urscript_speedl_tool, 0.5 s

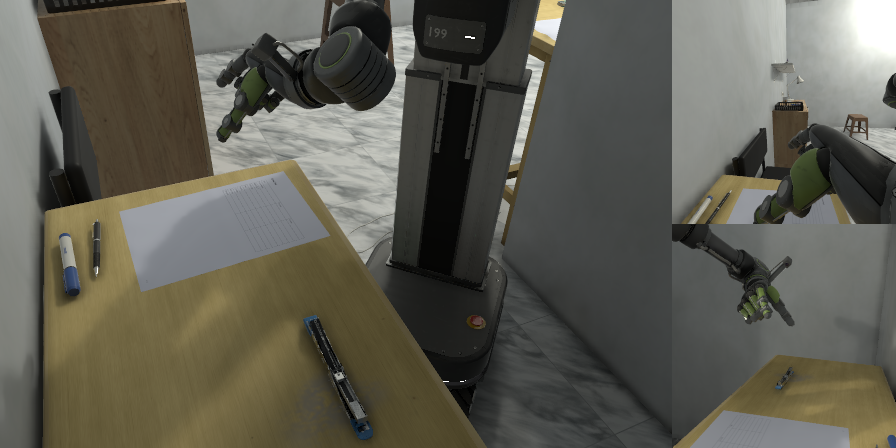R -144 322 658, -74 67 1, -17 -20 96, 60, tips 16 -2 113, 17 100 109, 7 49 71, -12 46 64, -26 44 58. Camera 564, 0 62 79, 100 0 0

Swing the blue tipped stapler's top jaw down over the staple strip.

speedl(in_tool([-0.066, -0.018, 0.064, 0.00, 0.00, 0.00]), a=5)
rq_move(68)
set_thumb([0.000, 0.000, 0.000])
set_index([0.000, 0.000, 0.000])
set_middle([0.000, 0.000, 0.000])
set_ring([0.000, 0.000, 0.000])
set_little([0.000, 0.000, 0.000])
